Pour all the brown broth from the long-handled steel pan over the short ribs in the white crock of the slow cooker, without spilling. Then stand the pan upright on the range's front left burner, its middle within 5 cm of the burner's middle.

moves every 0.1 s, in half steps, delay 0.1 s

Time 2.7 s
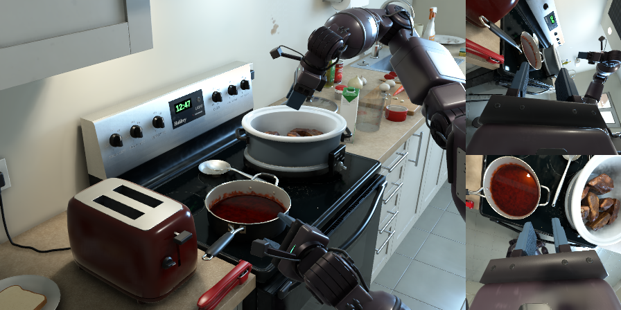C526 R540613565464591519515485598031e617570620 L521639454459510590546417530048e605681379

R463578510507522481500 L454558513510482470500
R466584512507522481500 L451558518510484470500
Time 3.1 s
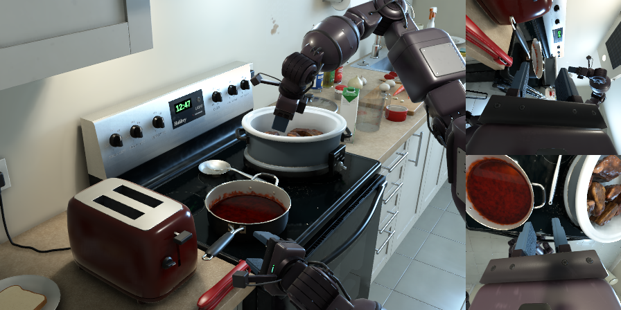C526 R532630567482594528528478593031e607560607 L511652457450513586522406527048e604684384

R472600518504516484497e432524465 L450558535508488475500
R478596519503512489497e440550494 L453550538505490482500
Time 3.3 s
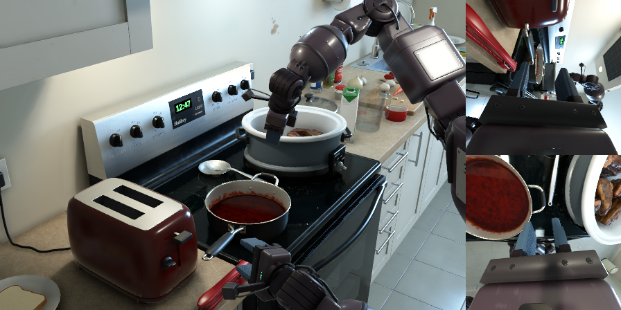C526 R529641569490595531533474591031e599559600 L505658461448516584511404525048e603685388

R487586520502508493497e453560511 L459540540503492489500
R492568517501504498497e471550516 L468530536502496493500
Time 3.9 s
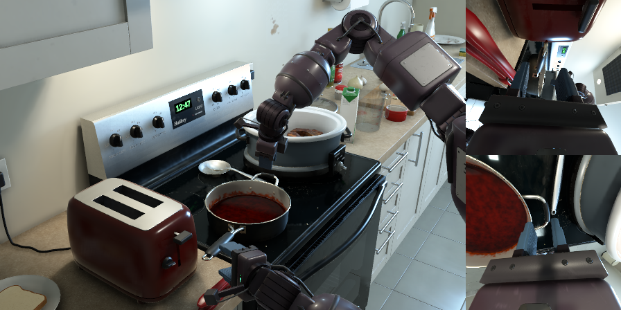C526 R526660574497594533537471588028e588571600 L496667470445518582502403522048e597685399

hold
hold
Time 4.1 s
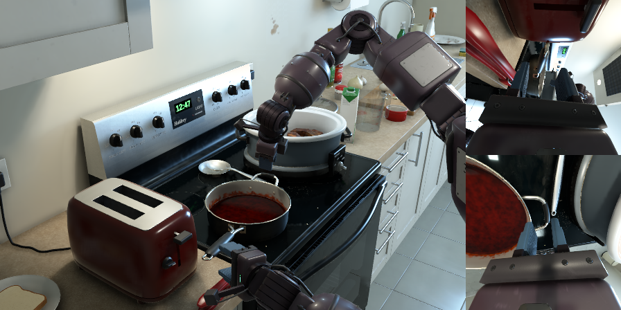C526 R526660574496594533537471588028e587571600 L496668470445518582502403522048e597685399

hold
hold
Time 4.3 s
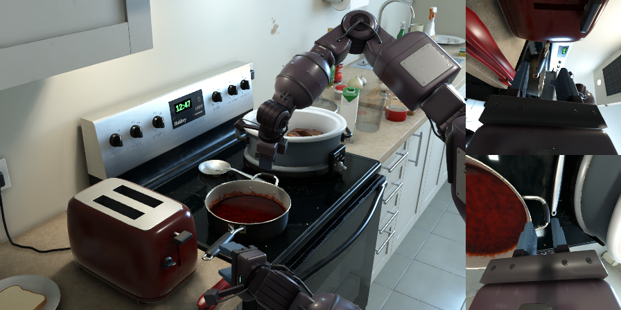C526 R526660574496594533537471588028e587571600 L496668470445518582502403522048e597685399

R500500500
Le492482471
Le484462444
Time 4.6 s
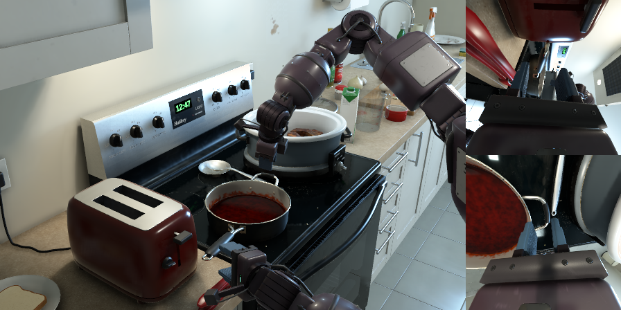C526 R526660574496594533537471588028e587571600 L496668470445518582502403522048e597685399

L499500498e480448437
Le481444441
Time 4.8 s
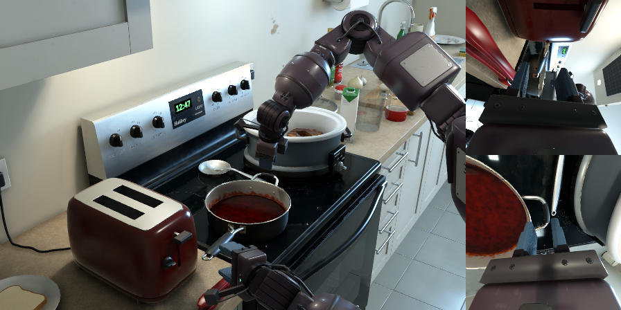C526 R526660574496594533537471588028e588571601 L496667470445518581502403522048e595681394

Le481440447
L500502500e481438453
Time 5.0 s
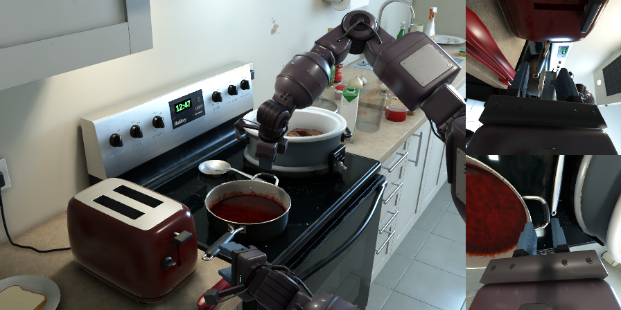C526 R526660574496594533537471588028e588571601 L496667470445518581502403522048e593676387

L499502498e480438460
Le480440464
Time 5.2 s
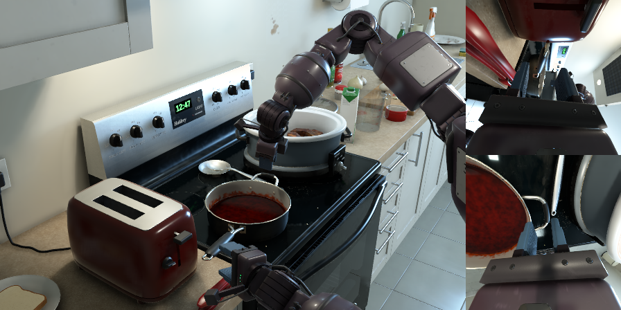C526 R526660574496594533537471588028e588571600 L496667470445517582502403522048e591669382

Le482442472
L500502500e483446478
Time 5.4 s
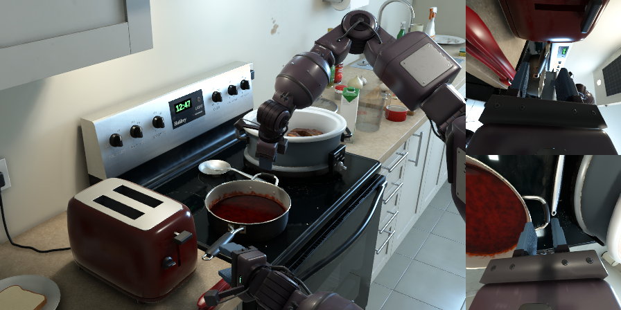C526 R526660574496594533537471588028e587571600 L496667470445517582502403522048e589663379

Le485452483
L502502499499500498500e486460487
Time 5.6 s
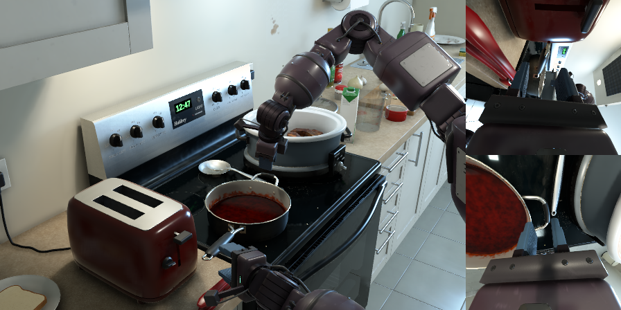C526 R526660574496594533537471588028e588571600 L496667470445517582502403522048e587657376

L499500498e489464491
Le490468494
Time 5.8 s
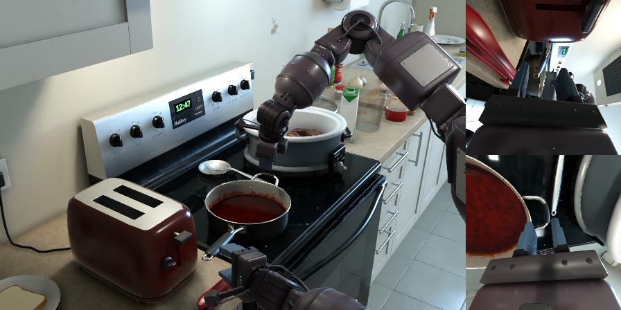C526 R526660574496594533537471588028e588571601 L496668470445518582502403522048e586653375

Le491472496
hold
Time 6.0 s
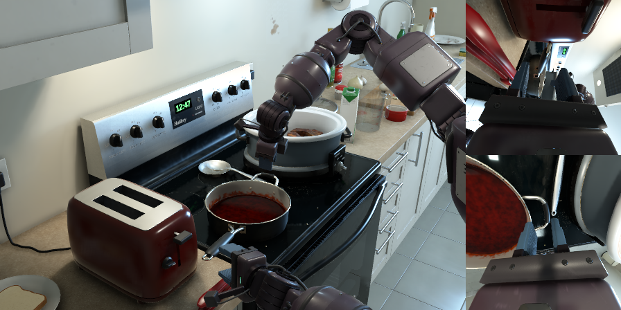C526 R526660574496594533537471588028e588571601 L496668470445518582502403522048e585649374

Le493480498
hold
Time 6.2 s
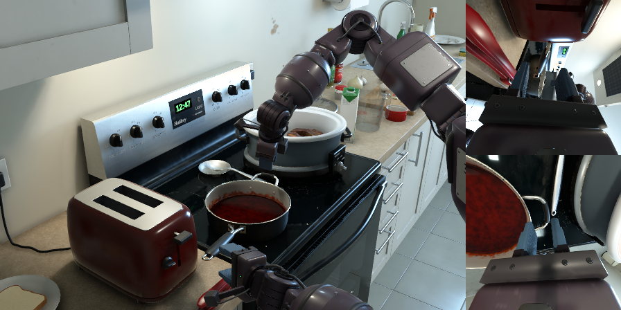C526 R526660574496594533537471588028e588571600 L496668470445518582502402522048e584648374

L499498498e493478498
hold
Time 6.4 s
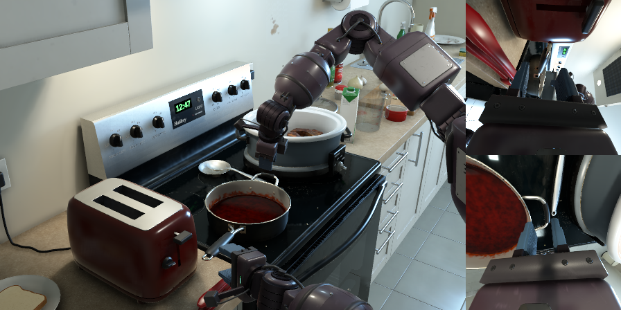C526 R526660574496594533537471588028e588571600 L496667470445518582502403522048e584645374

hold
hold
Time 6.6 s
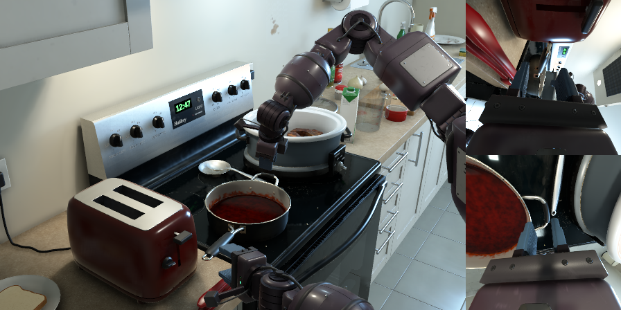C526 R526660574496594533537471588028e588571600 L496667470445517582502402522048e583644373

hold
R499508504 L498500507
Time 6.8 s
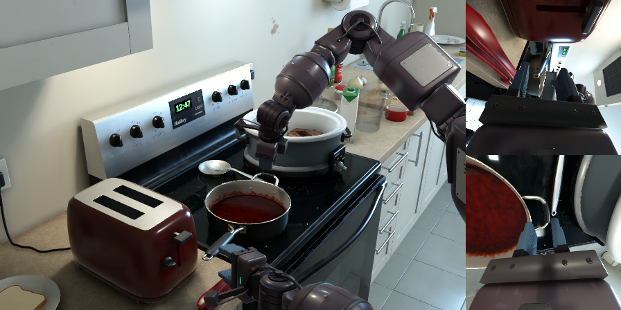C526 R526660574496594533537471588028e588571600 L496668470445518582502402522048e583644373

R500518508 L495502512
R501532518499500498500 L489504522498500501500
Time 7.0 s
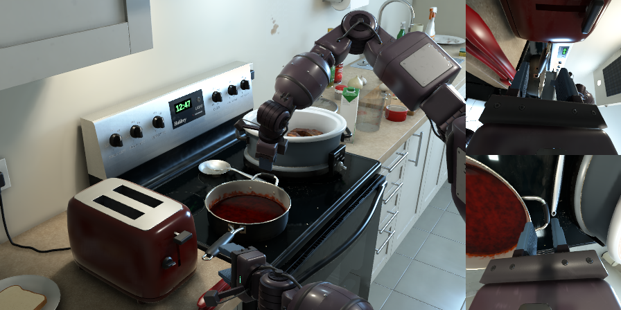C526 R526661574496594533537471588028e587571601 L496668471445517582502402522048e583644374

R503542524 L485504529498500501497
R501548525 L481504536
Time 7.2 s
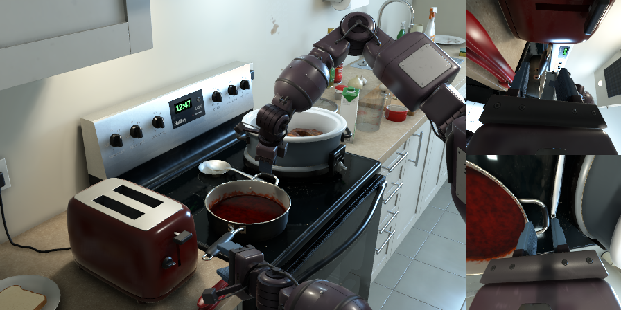C526 R526665576497595532537471588028e587572601 L495668473445518582502403523048e582644376

R500550521 L477506538499500498493
R499544517 L477506536
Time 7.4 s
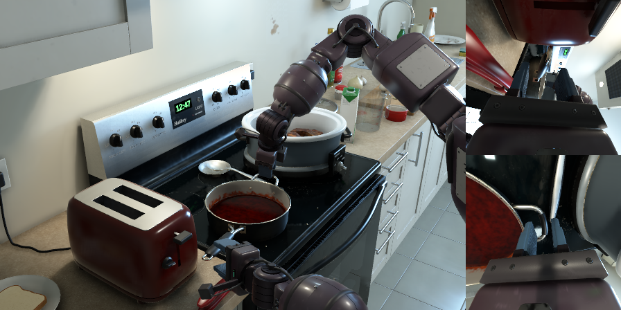C526 R526670579497595532537471588028e586574601 L493669477445518582502403523046e580644379

R500538515 L480506533
R501530512 L485506527
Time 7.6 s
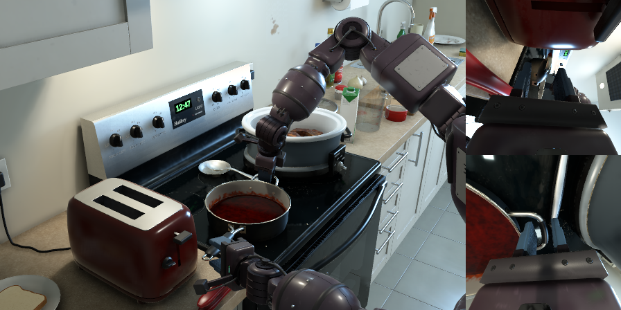C526 R526675580497595532537471588028e584576600 L490669481446519582501403523041e577644383

R500524508 L487504520
R499516504 L489504513
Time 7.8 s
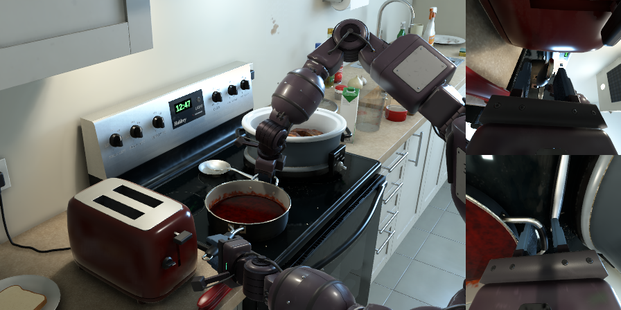C526 R526678582497595532537471588028e583577600 L489670484446519582501403523041e576645387

R499510502 L494502508
hold
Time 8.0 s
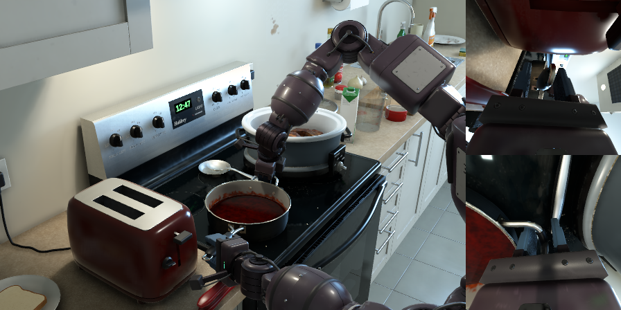C526 R526679582497595532537471588028e582578599 L488670485446519582501403523041e575645389

hold
R500500500502498499472 L500500500500500500460
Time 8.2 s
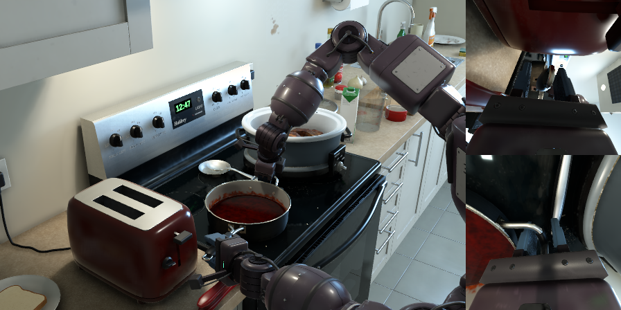C526 R526680582497595532537471588028e582578599 L488670485445519582501403523041e575645389

hold
R500500500500500500500
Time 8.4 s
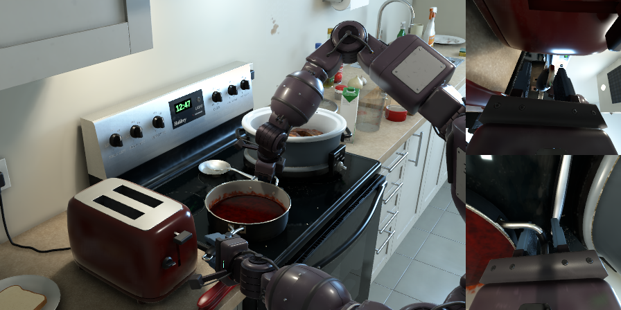C526 R526680582497594533536470588028e582578599 L488670485446519582501403523041e575645389

hold
hold
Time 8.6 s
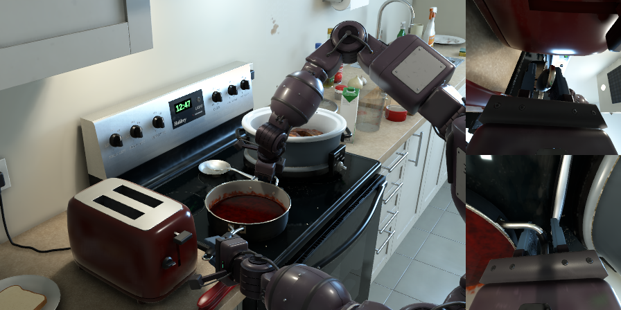C526 R526680582497594533536470588020e582578599 L488670485446519582501403523020e575645389

hold
hold
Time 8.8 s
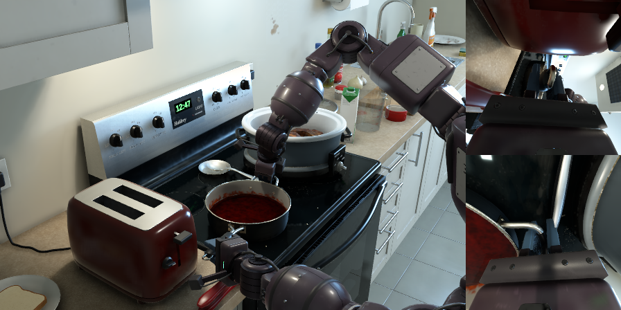C526 R526680582497594533537470588015e582578599 L488670485446518582501402522015e575646389

hold
hold
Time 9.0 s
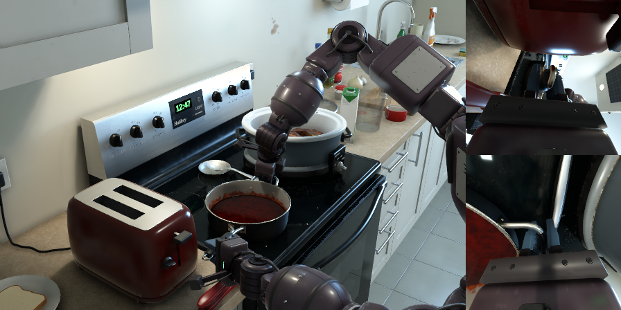C526 R526680582497594533537470588015e582578599 L488670485446518582501402522015e575646389

hold
Le496482499
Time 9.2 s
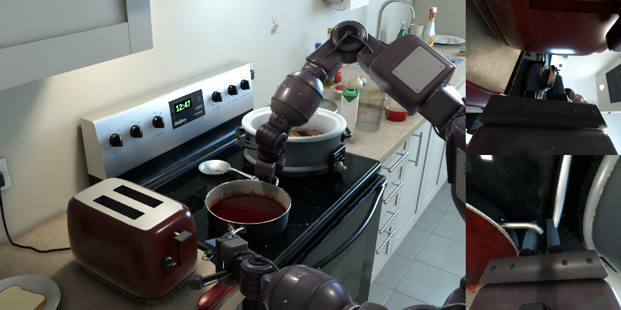C526 R526680582497594533537470588015e582578599 L488670485446518582501402522015e575646389

Re502506506
L499502498e493480498
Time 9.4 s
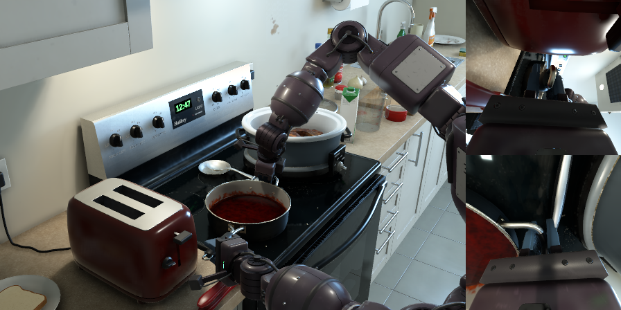C526 R526680582497594533537470588015e582578599 L488670485446518582501402522015e575645389

Le493478498
hold
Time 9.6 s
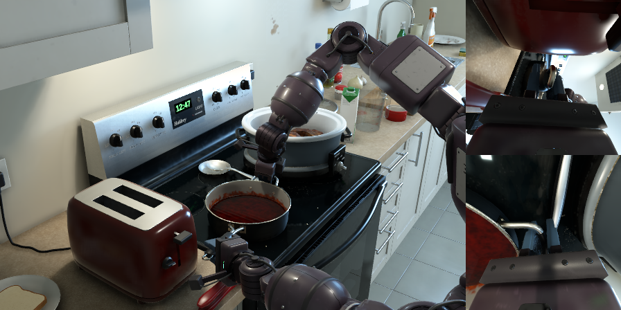C526 R526680582497594533537470588015e582579600 L488670485445517582501402521015e575644389

Le494480500
R500496500 L499498498
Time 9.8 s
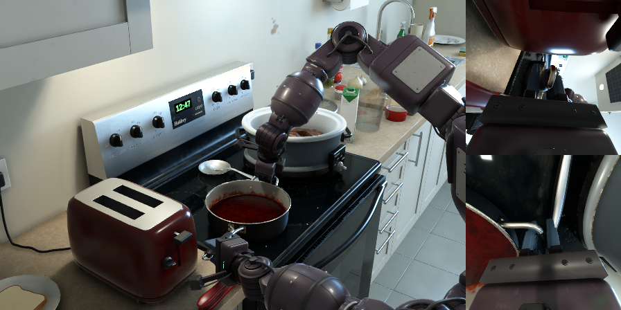C526 R526680582497594533537470588015e582579600 L488670485445517582501402521015e574643389

R500490500 L499492498
R500476500 L499480498
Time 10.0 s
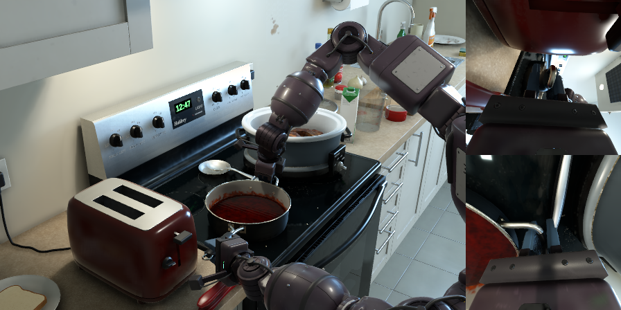C526 R526680582497594533537470588015e582579600 L488670485445517582501402521015e574642389

R500460500 L499462498
R500440500 L501440498
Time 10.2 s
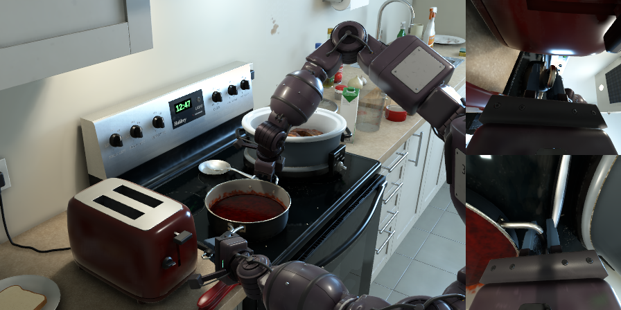C526 R525678582498595533536470588015e583578600 L487669486446518582500402522015e573641389

R501418498 L503426497
R498406499 L503416497497498503500
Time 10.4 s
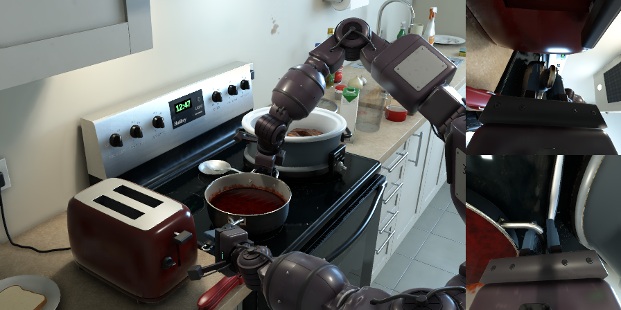C526 R526672582498595532536470588015e585576602 L487662486445518582501402522015e573636388

R494398500501498502500 L505404496
R491392507501496502500e538484525 L513398501496496501500
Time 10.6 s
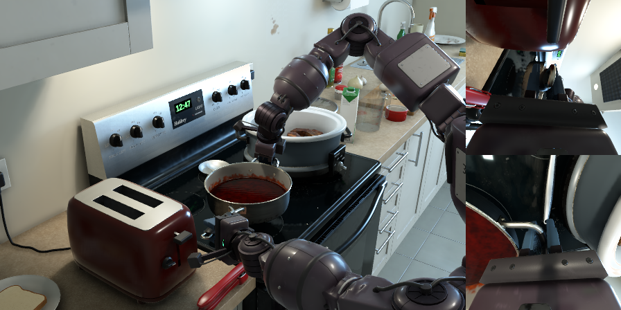C526 R525662582498595532535470589015e589574604 L488653485445517582501402521015e572630387

R490390515501494504500 L519394509496494501500
R490396532501492504500 L527400522496492501500
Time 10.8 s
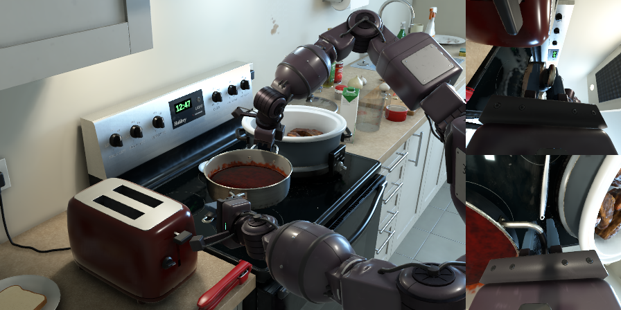C526 R525652583498595532533470590015e593572606 L489643486443517580500402521015e572621385

R490402546501492504500 L533406536496490501500
R491416565501490502500 L538422554496490501500
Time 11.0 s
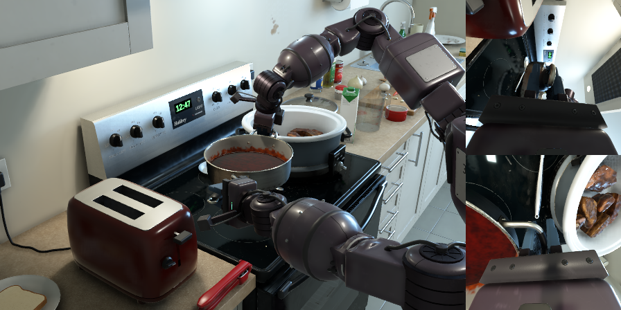C526 R524642587496595532529471591015e597571609 L491632488439517578499402521015e572612384

R491432579501488502500 L544440569494490502500e489446536
R490450592501488502500 L547458580494490502500e484466548
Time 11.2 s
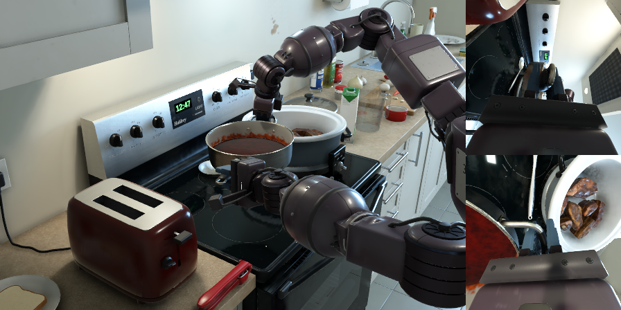C526 R523634595494595531525471592015e602572613 L495624494436517575499402521015e572605387

R491466596501488504500 L549476586494490500500e481476557
R492476598501488504500 L549486588494490502500e478476570
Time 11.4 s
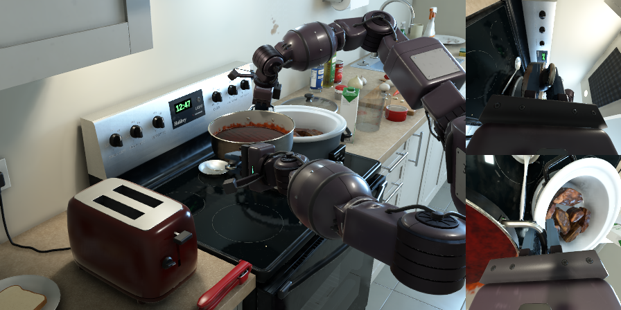C526 R522630605492595531519471594015e606574617 L500621503431517571497402521015e570603391

R492484598502488501500 L552494589494488500500e480482576
R491488596502490501500 L550496590494490500500e481482582
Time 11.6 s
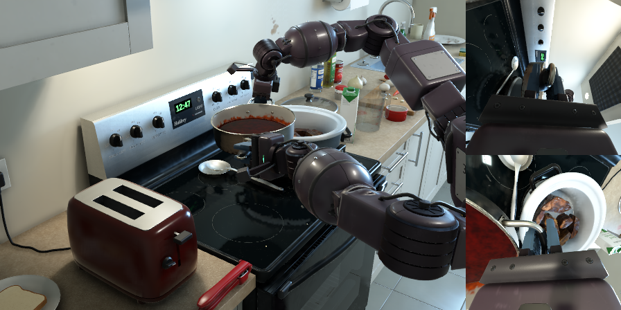C526 R521629615490595530514471595015e609578621 L505620513428517567496402520015e568603398

R493490595501490504500 L548498588492490500500e483482588
R497490594500490506500 L548500590493492504500e487488593
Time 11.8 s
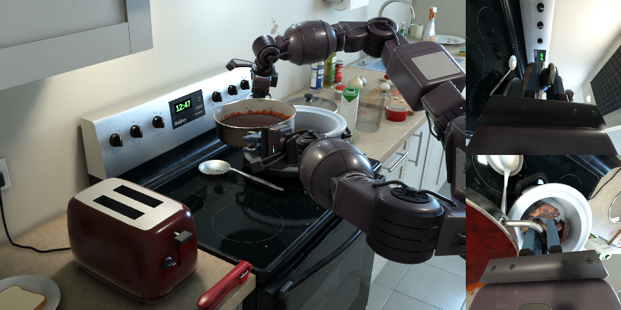C526 R520629625489595530509471595015e610580623 L510620522424517563495402520015e565603407

R495484595501492512500 L544494591493492510500e491488596
R496478590501494518500 L543486588492494517500e498488596
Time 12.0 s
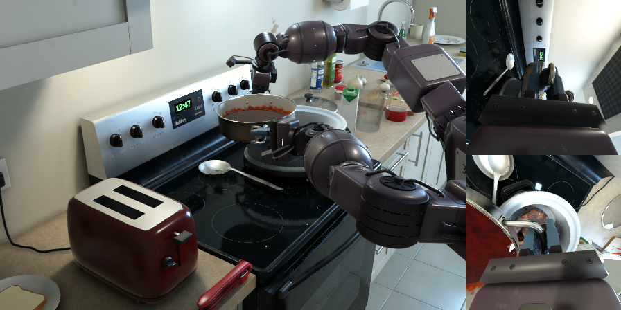C526 R520629636486595529505471596015e612583625 L515619532421516559496402520015e564603417

R500474589501496525500 L543482588492496523500e502490597
R503472584501496527500 L540482582492496523500e507490593
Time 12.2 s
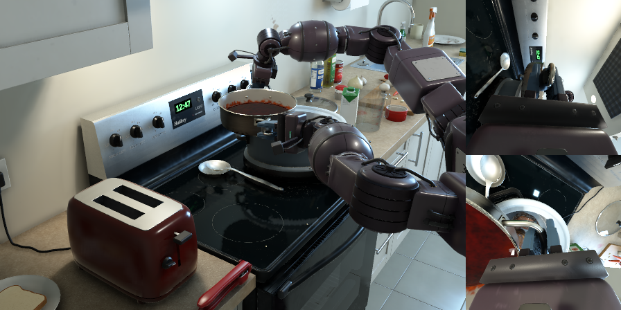C526 R519627645478593529503471596015e615586628 L519618542418510556502402520015e563603427

R505476578500498523500 L534486576491498521500e511490584
R505480563499500517500 L524488562492500515500e513488569
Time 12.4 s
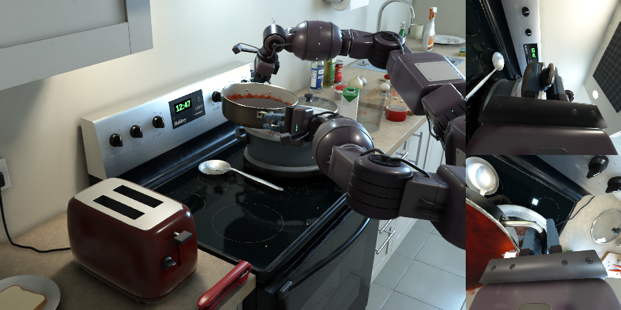C526 R519626654469591528504472596015e619591631 L523616551416503554510403520015e564604438

R505484548499502513500 L517492547493502510500e511500553
R506486536 L514496534e506512536
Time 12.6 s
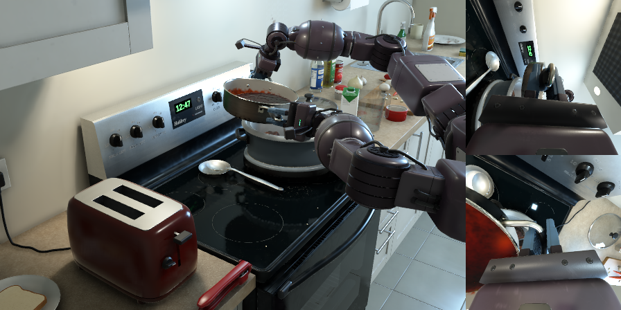C526 R520625661464589527504473596015e621594633 L525615558415498553515403521015e565604446

R505488524 L508500523492502502500e502518522
R503490512501504502500 L503500510
